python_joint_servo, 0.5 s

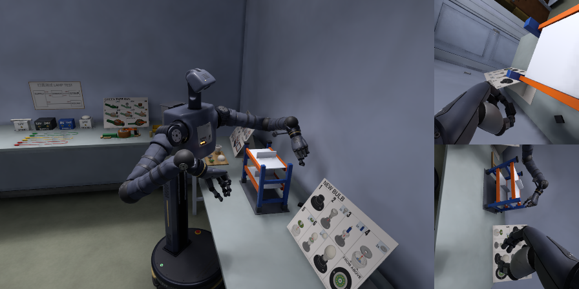R joints 15 61 16 115 98 -84 -73, 469 -348 283, 58 1 -82, 3 100 3, 24, tips 15 28 124, 24 67 126, 6 66 126, -10 40 66, -21 39 60. L joints 68 50 -54 102 76 -61 -30, 611 178 262, 45 6 -89, -35 93 -12, 10, tips 15 -29 124, 15 -65 125, 7 -45 63, -10 -43 55, -22 -42 51. Torso joints 720. Base. Camera 922 -1087 855, -51 77 -38, 83 56 3
right.servo_j([0.269, 1.066, 0.271, 2.010, 1.717, -1.471, -1.276])
right.gripper.move(0.024)
right.move_thumb(0.015, 0.028, 0.124)
right.move_index(0.024, 0.067, 0.126)
right.move_middle(0.006, 0.066, 0.126)
right.move_ring(-0.010, 0.040, 0.066)
right.move_little(-0.021, 0.039, 0.060)
left.servo_j([1.180, 0.864, -0.944, 1.783, 1.320, -1.061, -0.532])
left.gripper.move(0.010)
left.move_thumb(0.015, -0.029, 0.124)
left.move_index(0.015, -0.065, 0.125)
left.move_middle(0.007, -0.045, 0.063)
left.move_ring(-0.010, -0.043, 0.055)
left.move_little(-0.022, -0.042, 0.051)
torso.move(0.720)
base.move(0.000, 0.000, 0.000)

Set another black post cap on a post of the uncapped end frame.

right.move_thumb(0.015, 0.027, 0.125)
right.move_little(-0.021, 0.039, 0.059)
left.servo_j([1.386, 0.648, -1.050, 1.934, 0.915, -1.434, 0.053])
left.gripper.move(0.000)
left.move_thumb(0.016, -0.044, 0.119)
left.move_index(0.018, -0.049, 0.120)
left.move_ring(-0.010, -0.044, 0.055)
